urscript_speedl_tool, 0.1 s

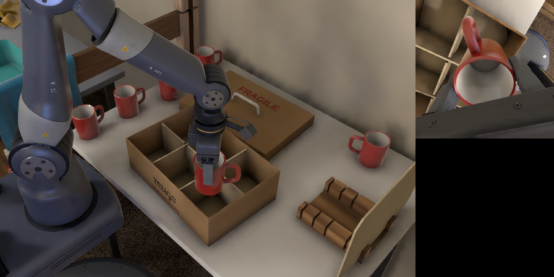R 5 721 688, 0 100 1, -9 1 -100, 70. Base. Camera 914, 0 68 74, 100 0 0

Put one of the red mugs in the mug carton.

speedl(in_tool([-0.001, -0.002, 0.120, -0.09, 0.01, 0.00]), a=5)
rq_move(116)
set_base([0.000, 0.000, 0.00])
